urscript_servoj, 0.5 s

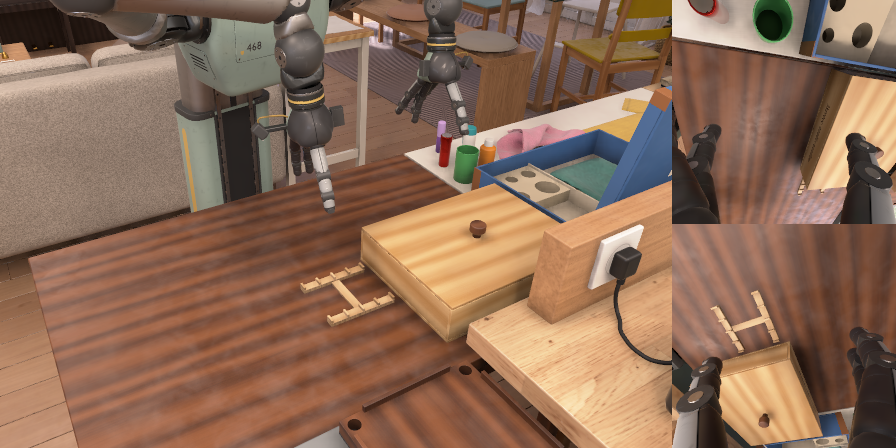R joints 119 39 -109 126 -72 14 21, 446 -143 985, 8 8 -99, -90 43 -4, 126, tips 0 -76 145, 23 74 146, 0 74 147, -23 98 133. L joints 128 60 -118 142 -71 7 -15, 395 229 979, 17 -11 -98, 98 -9 18, 126, tips 0 76 145, 23 -102 129, 0 -74 147, -23 -103 129. Torso joints 697. Base. Camera 1165 -716 1505, -63 54 -55, 65 76 0
servoj([2.0802, 0.6885, -1.9090, 2.1978, -1.2492, 0.2370, 0.3738]) # right
rq_move(0) # right
set_thumb([0.000, -0.076, 0.145]) # right
set_index([0.023, 0.074, 0.146]) # right
set_middle([0.000, 0.074, 0.147]) # right
set_ring([-0.023, 0.098, 0.133]) # right
servoj([2.2408, 1.0507, -2.0554, 2.4832, -1.2437, 0.1304, -0.2604]) # left
rq_move(0) # left
set_thumb([0.000, 0.076, 0.145]) # left
set_index([0.023, -0.102, 0.129]) # left
set_middle([0.000, -0.074, 0.147]) # left
set_ring([-0.023, -0.103, 0.129]) # left
set_torso([0.697])
set_base([0.000, 0.000, 0.0000])

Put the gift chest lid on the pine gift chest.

servoj([2.1666, 0.7803, -1.9800, 2.3005, -1.2223, 0.2522, 0.3630]) # right
set_thumb([0.000, -0.075, 0.146]) # right
set_index([0.023, 0.074, 0.147]) # right
set_ring([-0.023, 0.102, 0.129]) # right
servoj([2.2408, 1.0489, -2.0552, 2.4815, -1.2442, 0.1311, -0.2603]) # left
set_index([0.023, -0.102, 0.130]) # left
set_ring([-0.023, -0.104, 0.129]) # left
set_base([0.000, 0.000, 0.0004])
